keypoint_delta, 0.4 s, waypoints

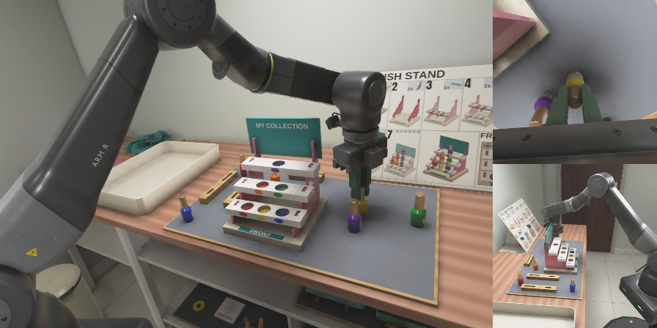R 197 368 574, 0 100 0, 88 0 48, 16. Base. Camera 436, -7 41 91, 99 16 0

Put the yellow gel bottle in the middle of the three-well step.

R486416490515501504484501495 B500500500
